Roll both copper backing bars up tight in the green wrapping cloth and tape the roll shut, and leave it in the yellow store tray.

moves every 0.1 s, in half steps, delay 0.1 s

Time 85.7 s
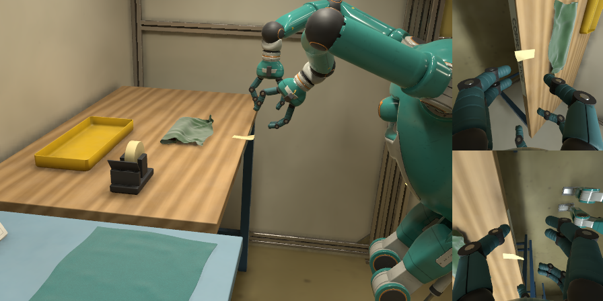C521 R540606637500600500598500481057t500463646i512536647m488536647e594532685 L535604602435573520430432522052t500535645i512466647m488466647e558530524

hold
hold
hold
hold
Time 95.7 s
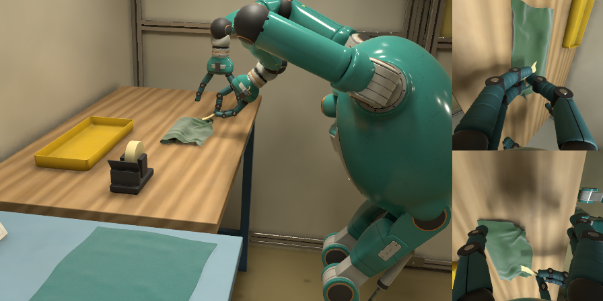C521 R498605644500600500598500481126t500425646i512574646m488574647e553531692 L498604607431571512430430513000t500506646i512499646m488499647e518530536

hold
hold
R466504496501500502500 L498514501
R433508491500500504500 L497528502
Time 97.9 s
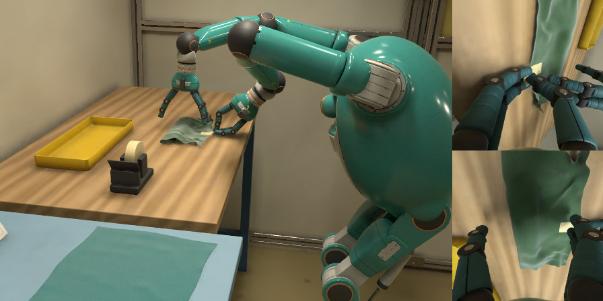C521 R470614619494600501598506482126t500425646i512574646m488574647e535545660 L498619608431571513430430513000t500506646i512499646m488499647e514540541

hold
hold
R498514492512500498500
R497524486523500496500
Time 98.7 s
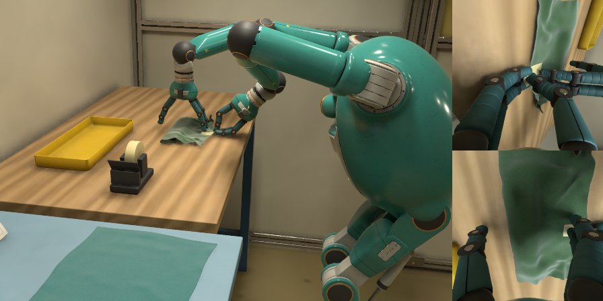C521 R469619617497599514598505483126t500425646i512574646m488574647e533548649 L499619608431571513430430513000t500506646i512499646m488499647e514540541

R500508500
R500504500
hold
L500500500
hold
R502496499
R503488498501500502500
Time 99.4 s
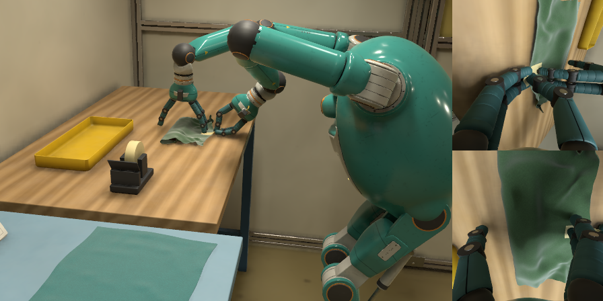C521 R469620617497599514598505483126t500425646i512574646m488574647e533550649 L499619608431571513430430513000t500506646i512499646m488499647e514540541

R510488497
R516494496
R512504498
R504510500
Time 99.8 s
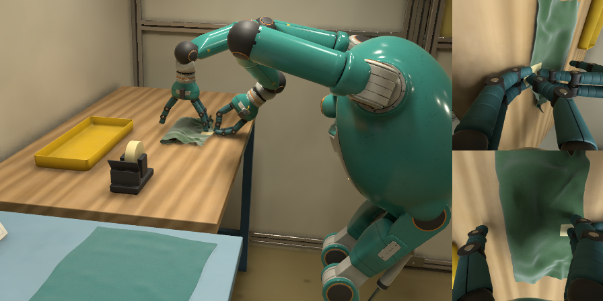C521 R471618616496599515598506483126t500425646i512574646m488574647e533547650 L499619608431571513430430513000t500506646i512499646m488499647e515540541

R502512499
R502510499
hold
hold
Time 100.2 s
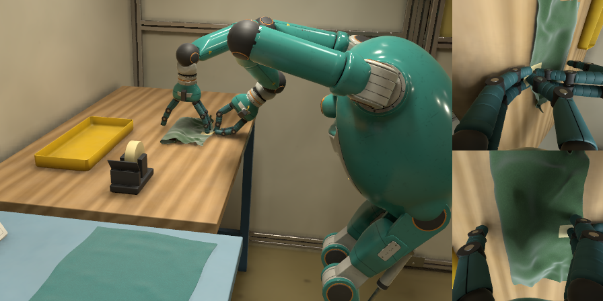C521 R472620616497599515598506483126t500425646i512574646m488574647e533548651 L499619608431571513430429513000t500506646i512499646m488499647e515540541

hold
R497484502t500508500i500491500m500492500
R493466508t500512500i500488500m500488500
R493458524496500500500i500488500m500489500e507470517
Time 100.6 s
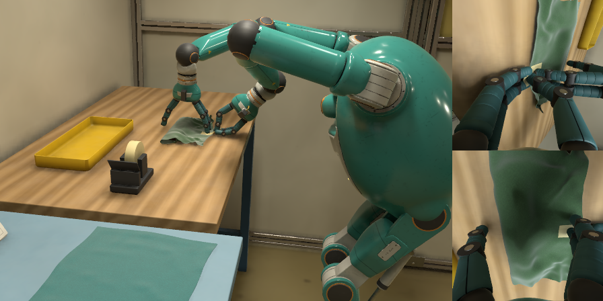C521 R472619617497599515598505483126t500427646i512572647m488572647e533547651 L499619608431571513430430513000t500506646i512499646m488499647e514540541

R497464540490500499500t500509499i500489499m500490499e507472537 L500498500
R500470553487500498500t500507500i500489500m500490500e509482557 L498492501
R502478556486500496500t500506500i500488500m500489500 L497486502
R502482561486500496500t500506500i500488500m500489500 L496484500
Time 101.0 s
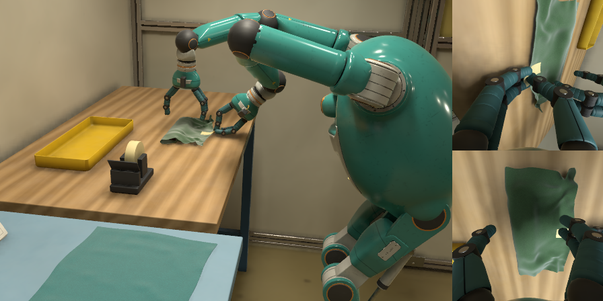C521 R471611624498600509598504483100t500440646i512556646m488557647e535542658 L498618608431571513430429513000t500506646i512499646m488499647e515539541

R501478555487500498500t500506500i500488500m500489500 L496482500
R501488534492500498500t500507500i500489500m500489500 L496482500
R501496513t500508500i500495500m500490500 L494482501
Rt500509500i500495500m500495500 L493482499
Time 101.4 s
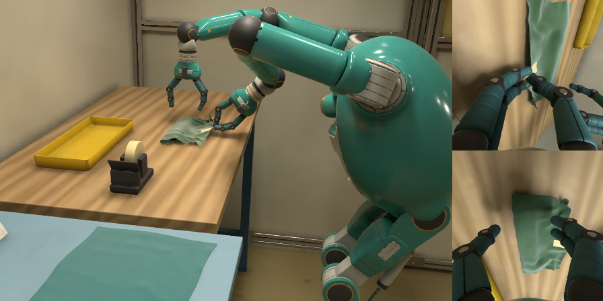C521 R472607634500600500598500482080t500447646i512543647m488545647e538541669 L498615608431571513430430513000t500506646i512499646m488499647e515537539

Rt500509500m500496500 L496484500
Rt500504500i500499500m500499500 L498490501
Rt500503499i500494499m500493499
Rt500502500i500499500m500499500
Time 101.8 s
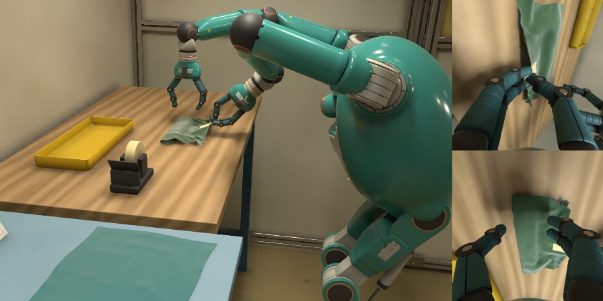C521 R472607635500600500598500482065t500457646i512539647m488539647e538541669 L497611608431571513430430513000t500506646i512499646m488499647e516535538

Rt500505500i500496500m500497500 L500500500
Rt500503500i500502500m500502500 L500500500501500497500i500509496m500510495
Ri500502500 L500504500498500488500t500496496i500499499m500500498
L500508500495500478500t500516499i500481501m500480500
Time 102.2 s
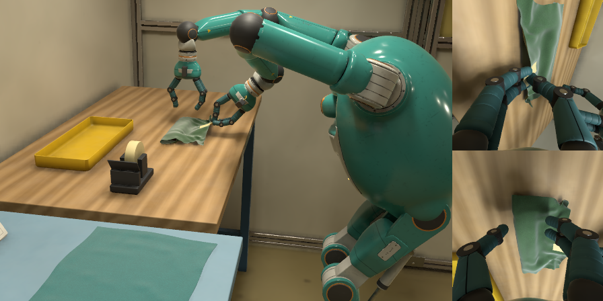C521 R472607635500600500598500482059t500460646i512536646m488536647e538541669 L497611608431571513430430513000t500506646i512499646m488499647e516535538

L499510498494500473500t500526500i500467501m500467500e501494486
L500510500496500472500t500527501i500467501m500468500
L498510501496500472500t500520500i500474499m500474499
L500512500495500471500i500488499m500485499
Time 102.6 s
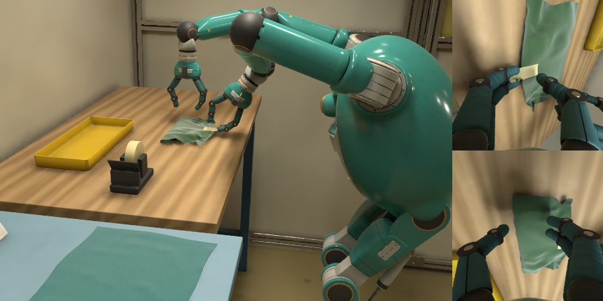C521 R472607635500600500598500482060t500461646i512538646m488538647e538541669 L497614608447584510417446515043t500530646i512470647m488471647e516535535

L500510500495500471500m500490499
L498510501496500472500i500499500m500498500
L498510501496500472500i500501500m500503500
L500510500495500475500
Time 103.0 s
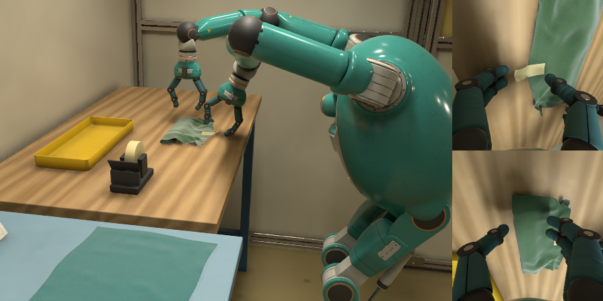C521 R472607635500600500598500482060t500461646i512538646m488538647e538541669 L497616608464593507409463517059t500537645i512462646m488459646e515537533

L500506500497500483500
L500504500498500492500i500501500m500502500
L500500500498500497500
L502500499498500497500
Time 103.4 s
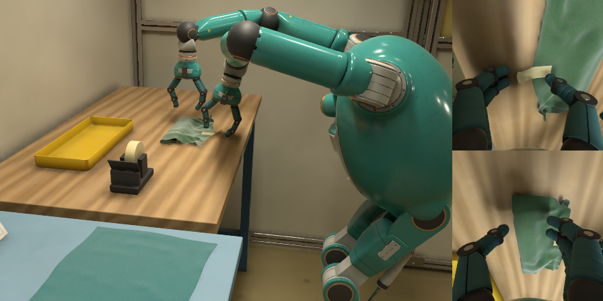C521 R472607635500600500598500482060t500461646i512538646m488538647e538541669 L498618608477597505404476518057t500537645i512463646m488463646e514540534

hold
L502500499501500497500
L502500499500500496500
hold
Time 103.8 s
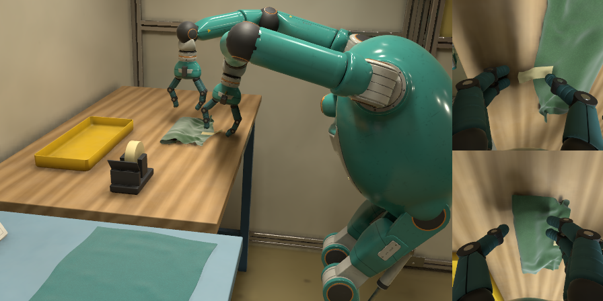C521 R472607635500600500598500482060t500461646i512538646m488538647e538541669 L498618608480598504404479518057t500537645i512464646m488464646e514540534

L500500500499498498500
L503500501499500498500
L503500501500500496500
L502500499500500496500
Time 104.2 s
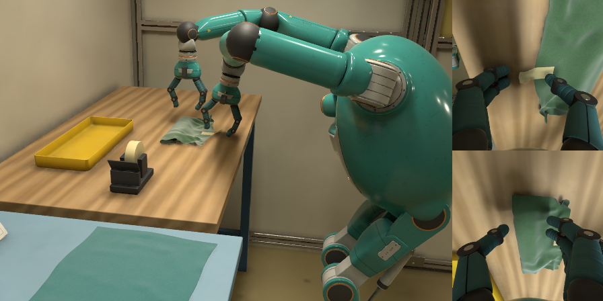C521 R472607635500600500598500482060t500461646i512538646m488538647e538541669 L499618608481598503403481518056t500537645i512464646m488464646e514540534

hold
L500500500498500497500
hold
L502500499501500497500
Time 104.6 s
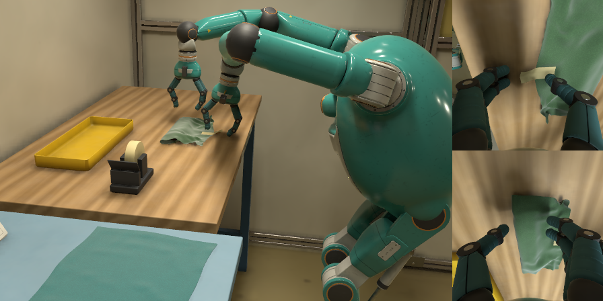C521 R472607635500600500598500482060t500461646i512538646m488538647e538541669 L499618608484599503403484518056t500537645i512464646m488464646e514541534

L502500499501500497500
hold
hold
hold
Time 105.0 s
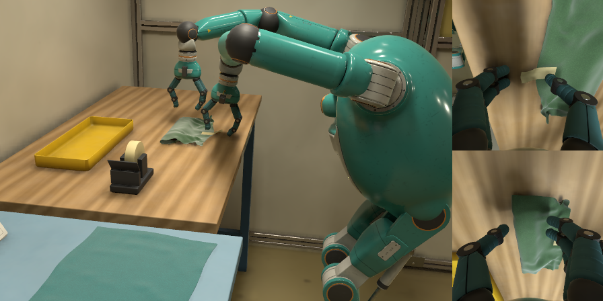C521 R472607635500600500598500482060t500461646i512538646m488538647e538541669 L499618607486599503403485518056t500537645i512464646m488464646e514541534

R491504484 L490472499t500502500i500498500m500498500
R483510469 L475446496499500498500
R481518462 L446454489499500494500
R484520468500498500500 L422484484497500490500
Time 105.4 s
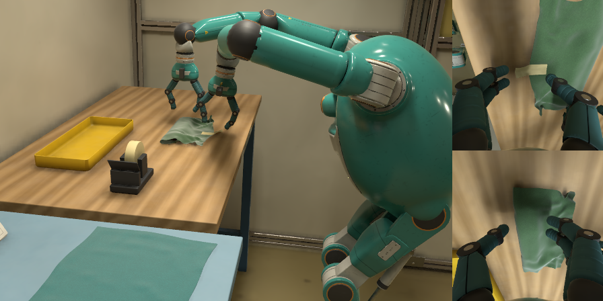C521 R469609631500600500598500482060t500461646i512538646m488538647e536543665 L495610607487599502403486518059t500538645i512462646m488462646e514539533

R488524479 L411498483497498490500
R492528490 L412498485498498492500
R498530497 L412498485498500492500
R499528498 L413500484498500492500
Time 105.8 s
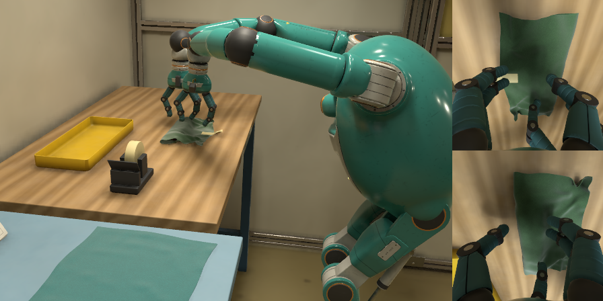C521 R467614627500600500599500483060t500461646i512538646m488538647e534547659 L477609604495600501402495517060t500539645i512462646m488462646e513543536

R500524500 L428514485498498492500
R500518500 L445528487499498494500
R500514500 L469538494
R500512500 L488540500
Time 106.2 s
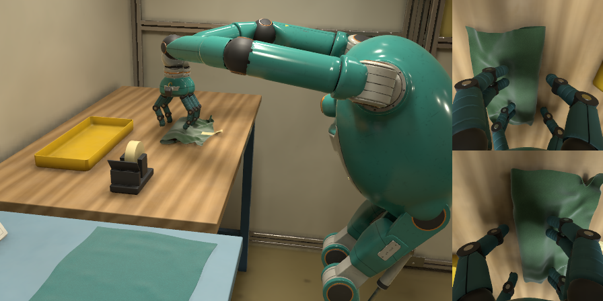C521 R467619627500600500599500483060t500461646i512538646m488538647e534550659 L463613601501600500401501517060t500539645i512462646m488462646e513550545

R500512500 L498536501
R500510500 L500528500
R500508500 L500516500
hold
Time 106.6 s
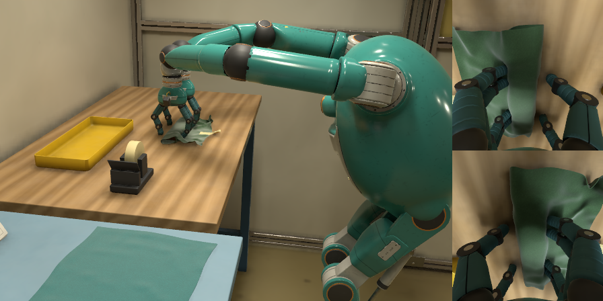C521 R467621627500600500599500483060t500461646i512538646m488538646e534551659 L463620601501600500401501517060t500539645i512462646m488462646e512554546

R500504500 Lm500500501
hold
Rt500504500i500496501m500496501 Lt500496500i500504501m500504501
R502502499t500505500i500495500m500495500 L502506499t500495500i500505501m500505501
R504502500t500505500 L503504498t500495500m500505500
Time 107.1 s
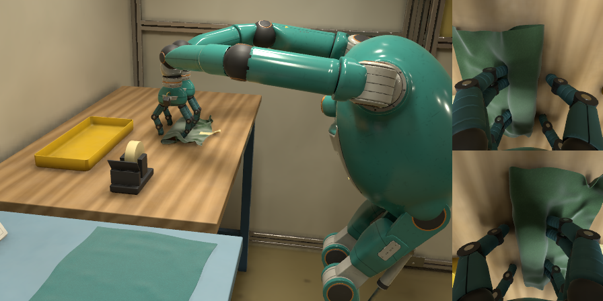C521 R467621626500600500599500483058t500462646i512537646m488536647e533551659 L463620601501600500401501517057t500537645i512463646m488463646e512555546

R504502500t500505500i500495500m500495500 L503504498t500495500i500505500m500505500
R503502501t500505500i500495500m500495500 L503504498t500495500i500505500m500505500
Rt500505500m500495500 Lt500495500i500505500m500505500
R500502500t500505500i500496500m500495500 Lt500495500i500505500m500505500
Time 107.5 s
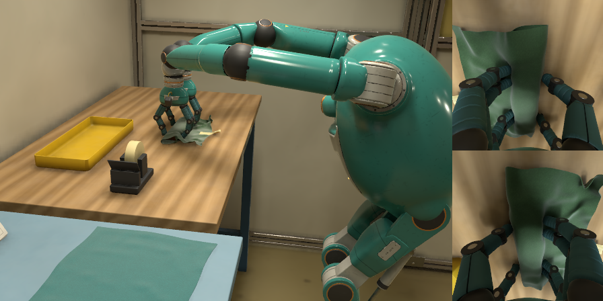C521 R469621626500600500599500483045t500469646i512531646m488530646e534550660 L464620601501600500401501517045t500531646i512469647m488468646e512554545

Rt500505500i500496500m500495500 Lt500495500i500505500m500505500
Rt500505500i500496500m500495500 Lt500495500i500505500m500505500
Rt500506499i500496500m500495500 Lt500495500m500505500
Rt500502499i500496500 Lt500494500i500505500m500505500
Ri500495500m500494500 Lt500499500i500506500
Rm500499499 Lt500497499i500502499m500501499
Rt500501500i500495500 Lt500488496i500509498m500509498
Ri500495500 Lt500478493i500516496m500516496
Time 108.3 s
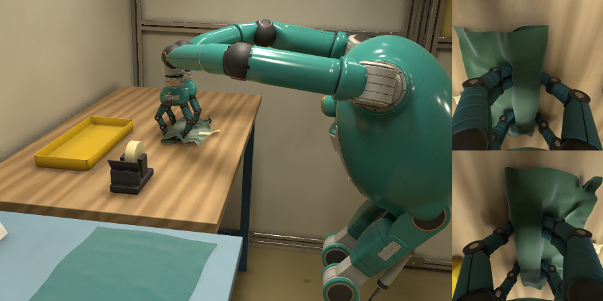C521 R469621626500600500599500483041t500470646i512527647m488528647e534550660 L464619601500600500401500517041t500528646i512471647m488470647e512554544

Rt500505499i500496499m500496499 Lt500472489i500521494m500521494
Rt500515496i500489497m500489498
Rt500524491i500482494m500482495
Rt500526490i500480494m500480494
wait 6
R498488501 L500490500
R498472501 L498474501
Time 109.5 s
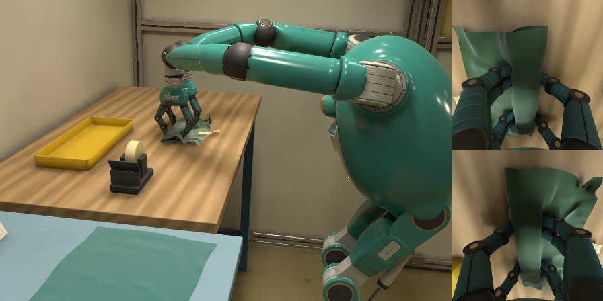C521 R469621626500600500599500483039t500471645i512527646m488527646e534550660 L464619601501600500401501517039t500526645i512471647m488471646e512554544

R498450501 L497452499
R500436500 L500436500
R500426500 L500426500501502502500
R500424500500502500500 L500426500
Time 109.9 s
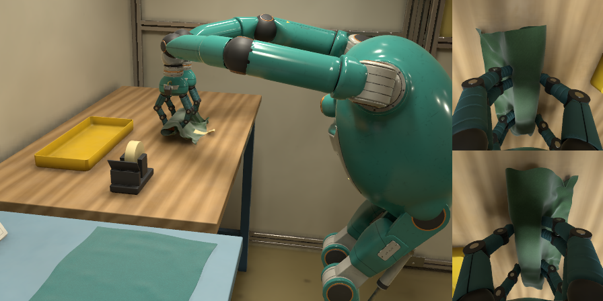C521 R468611626500600500599500483039t500471645i512527647m488527646e535546660 L464610601500600500401500517039t500526645i512471647m488471647e513550545

R500426500 L499428498
R500428500 L500430500
R501428502 L498428501
R501432502 L498432501
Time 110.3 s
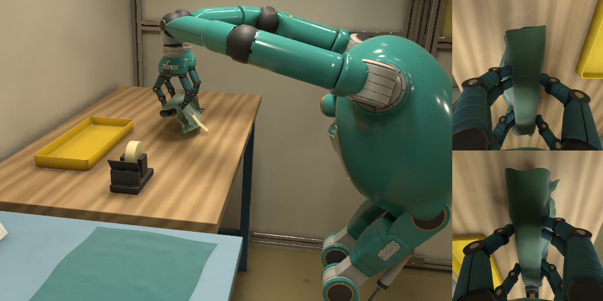C521 R468595626500600500598500482039t500471645i512527647m488527646e536540658 L463595601500600500402500518039t500526645i512471647m488471647e514543546

R502458499 L500458500
R502484499
hold
hold
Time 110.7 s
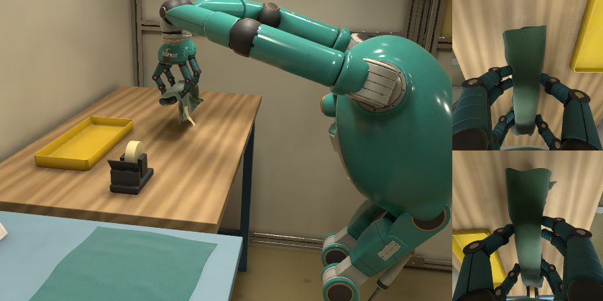C521 R468588626500600500598500482039t500471645i512527647m488527646e537537655 L463588601500600500402500518039t500526645i512471647m488471647e516539549

L502496499
hold
hold
R504498500
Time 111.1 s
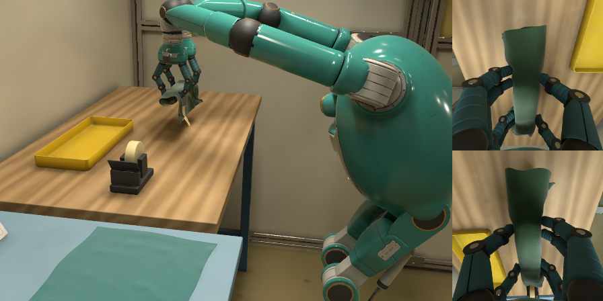C521 R468588626500600500598500482039t500471645i512527647m488527646e537536655 L463588601500600500402500518039t500526645i512471647m488471647e516539548

hold
hold
hold
hold
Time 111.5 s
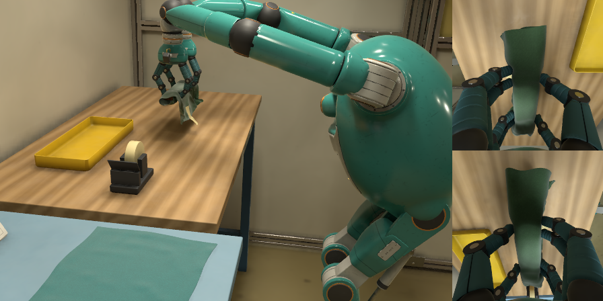C521 R468589626500600500598500482039t500471645i512527647m488527646e537536656 L463588601500600500402500518039t500526645i512471647m488471647e516539548

hold
hold
hold
hold
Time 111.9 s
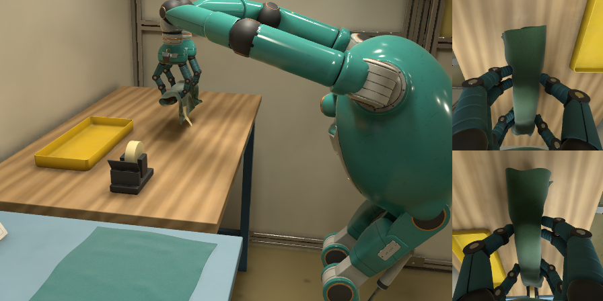C521 R468589626500600500598500482039t500471645i512527647m488527646e537536656 L463588601500600500402500518039t500526645i512471647m488471647e516539548

hold
hold
hold
hold
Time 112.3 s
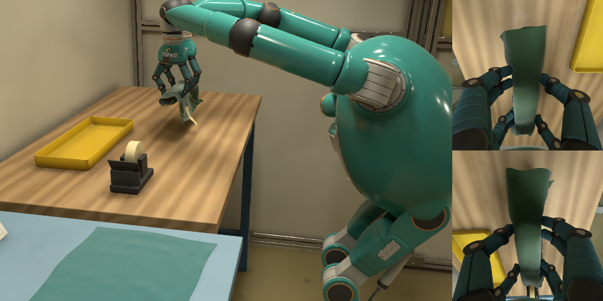C521 R468589626500600500598500482039t500471645i512527647m488527646e537536656 L463588601500600500402500518039t500526645i512471647m488471647e516539548

hold
hold
hold
hold
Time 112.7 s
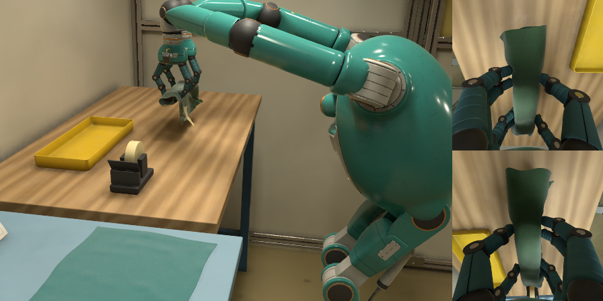C521 R468589626500600500598500482039t500471645i512527647m488527646e537536656 L463588601500600500402500518039t500526645i512471647m488471647e516539548

hold
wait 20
B501500500
B503500500
B505500500
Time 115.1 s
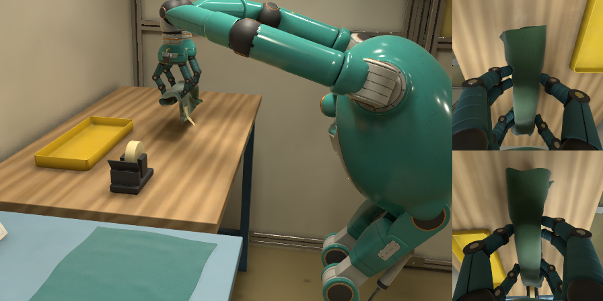C521 R468589626500600500598500482039t500471645i512527647m488527646e536536656 L463588601500600500402500518039t500526645i512471647m488471647e515539549

R500496500 B507500500
B508500500
B509500500
B509500500
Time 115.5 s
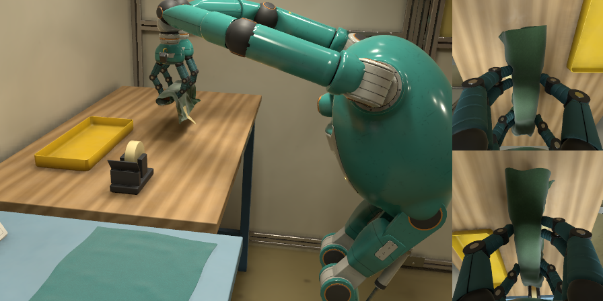C521 R465589627500600500598500482039t500471645i512527647m488527646e534536656 L461588602500600500402500518039t500526645i512471647m488471647e513539549

B510499500
B510499500
B510500499
B510500499
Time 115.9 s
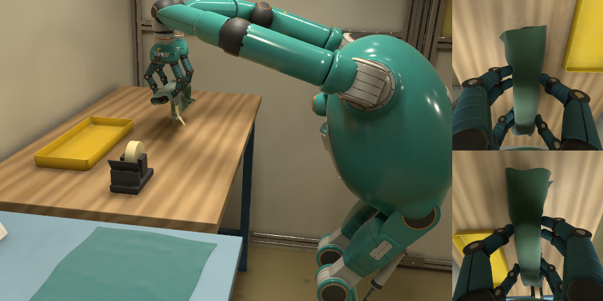C521 R461589628500600500598500482039t500471645i512527647m488527646e529536657 L456588603500600500402500518039t500526645i512471647m488471647e508539550

B510500500
B509500500
B508500500
B506500500
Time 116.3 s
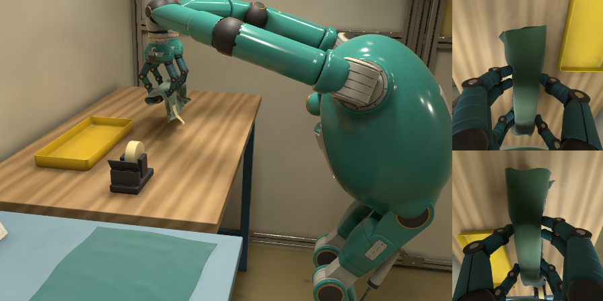C521 R457589629500600500598500482039t500471645i512527647m488527646e525536658 L452588604500600500402500518039t500526645i512471647m488471647e504539551

B504500500
B503500500
hold
B502500500
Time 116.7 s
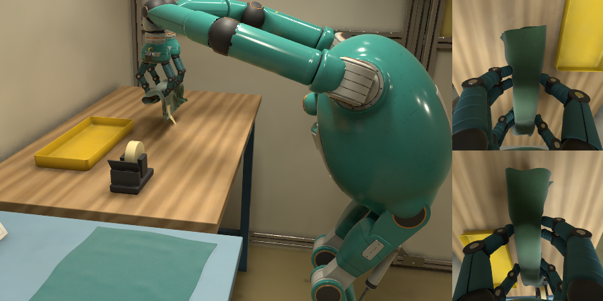C521 R455589629500600500598500482039t500471645i512527647m488527646e524536658 L450588604500600500402500518039t500526645i512471647m488471647e503539551

B503500500
B506500500
B508499500
B509499500
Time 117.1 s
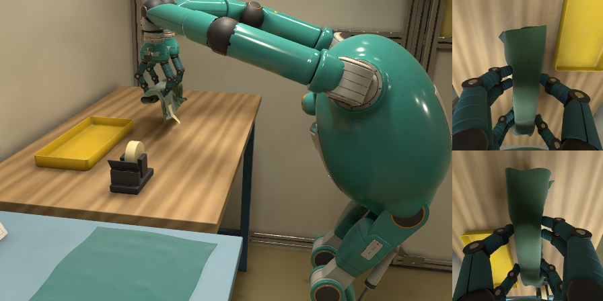C521 R454588629500600500598500482039t500471645i512527647m488527646e522536659 L449588604500600500402500518039t500526645i512471647m488471647e501539551

B509500500
B507500500
B504500500
hold
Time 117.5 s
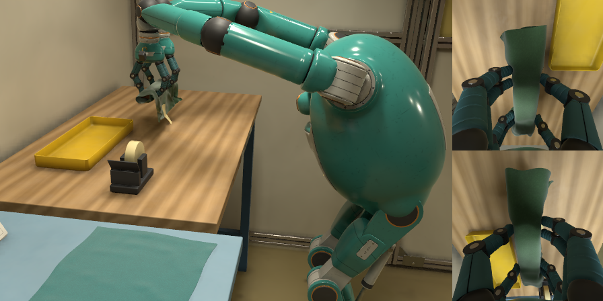C521 R450589630500600500598500482039t500471645i512527647m488527646e519536660 L445588605500600500402500518039t500526645i512471647m488471647e498539552

L503494501498500501500
hold
hold
hold
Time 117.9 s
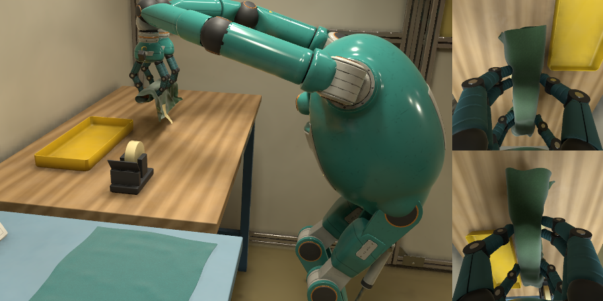C521 R450589630500600500598500482039t500471645i512527647m488527646e519536660 L445588605500600500402500518039t500526645i512471647m488471647e498539553

hold
hold
hold
R510512497 L511512496
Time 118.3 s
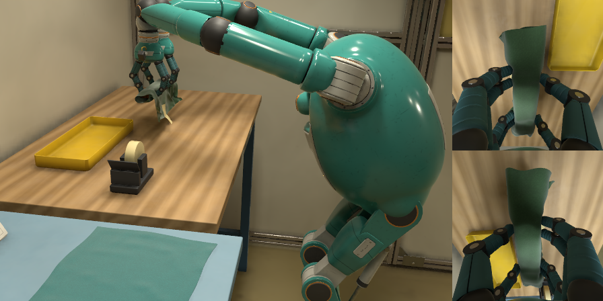C521 R450589630500600500598500482039t500471645i512527647m488527646e519536660 L445588605500600500402500518039t500526645i512471647m488471647e498539553

R521528493 L521528493
R531532490 L534534490
R538526490 L541528491
R547524490 L548526492502500499500
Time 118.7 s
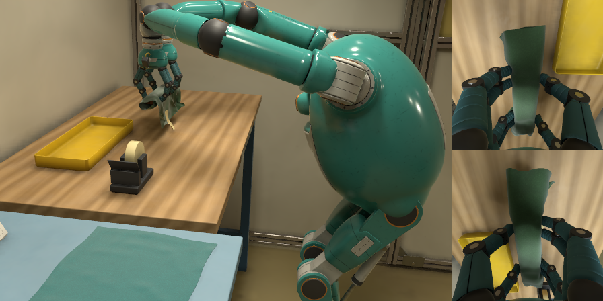C521 R454594629500600500598500482039t500471645i512527647m488527646e519536665 L449593604500600499402500518039t500526645i512471647m488471647e496540546

R551524492 L552524491
R552524491 L555524492
R554526490 L557526491
R556526489 L559528490
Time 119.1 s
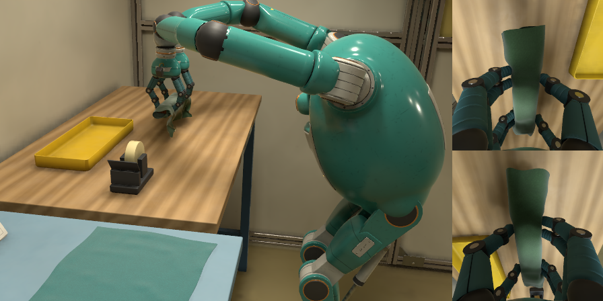C521 R464600627500600500598500482039t500471645i512527647m488527646e522535674 L459599602500600500402500518039t500526645i512471647m488471647e496540536

R558524488 L559528490
R559524490 L561526491
R560524489 L563524490501502497500
R562524488e511490516 L563524490
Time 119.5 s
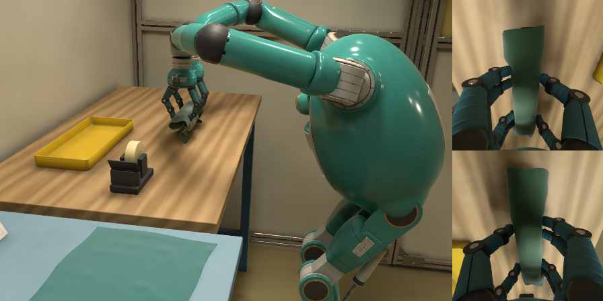C521 R476607625500600500598500482039t500471645i512527647m488527646e525534680 L471606599499600500402499518039t500526645i512471647m488471647e496541529

R556522489e510490513 L560524492e503498480
R535512492e505496509 L538514495e500494488
R511500496e503498505
L503498501
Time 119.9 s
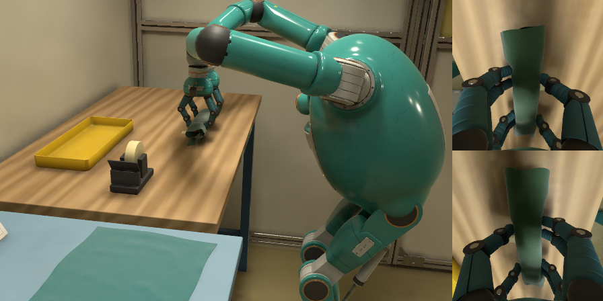C521 R488612623500600500598500482039t500471645i512527647m488528646e527532683 L483611597500600500402500518039t500526645i512470647m488471647e496541525

hold
R499496498
hold
hold
hold
